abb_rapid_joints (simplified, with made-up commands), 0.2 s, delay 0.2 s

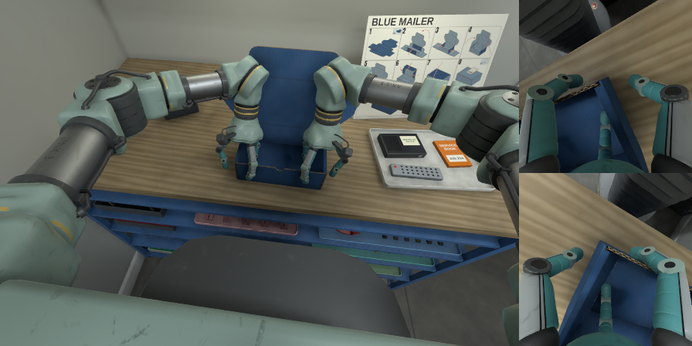R joints 83 21 -96 81 -117 108 119, 487 -94 906, -27 -1 -96, 5 100 -2, 76, tips 0 -45 146, 41 24 147, -39 24 147. L joints 78 19 -91 74 -125 121 107, 483 109 893, -37 6 -93, -3 100 7, 74, tips 0 46 146, 39 -23 146, -39 -22 146. Torso joints 406. Base. Head 7 55. Camera 96 9 1430, 57 7 -82, 13 -99 0
T_ROB_R: MoveAbsJ [82.7,20.7,-95.7,81.0,-116.6,108.1,118.6], v10, fine, tool0;
T_ROB_R: g_MoveTo 75.8;
T_ROB_R: Set_thumb [0.0,-44.8,146.3];
T_ROB_R: Set_index [40.5,24.5,147.0];
T_ROB_R: Set_middle [-39.0,23.6,146.9];
T_ROB_L: MoveAbsJ [78.0,18.7,-90.7,73.7,-124.9,120.5,107.2], v10, fine, tool0;
T_ROB_L: g_MoveTo 74.3;
T_ROB_L: Set_thumb [0.0,45.6,146.1];
T_ROB_L: Set_index [38.8,-22.8,146.4];
T_ROB_L: Set_middle [-38.8,-22.5,146.4];
Set_torso [405.7];
Set_base [0.0,0.0,0.0];
Set_head [7.3,55.0];

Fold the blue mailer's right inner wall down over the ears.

T_ROB_R: MoveAbsJ [83.3,17.8,-98.5,75.0,-115.0,111.1,113.2], v150, fine, tool0;
T_ROB_R: g_MoveTo 60.8;
T_ROB_R: Set_thumb [0.0,-44.9,146.3];
T_ROB_R: Set_index [34.2,22.6,146.0];
T_ROB_R: Set_middle [-40.0,20.6,146.9];
T_ROB_L: MoveAbsJ [77.6,18.3,-91.3,72.7,-124.8,120.6,106.6], v20, fine, tool0;
T_ROB_L: g_MoveTo 83.0;
T_ROB_L: Set_thumb [0.0,46.1,146.2];
T_ROB_L: Set_index [38.9,-22.8,146.3];
T_ROB_L: Set_middle [-50.1,-28.5,147.5];
Set_base [-0.1,-0.1,0.0];
Set_head [7.5,54.9];
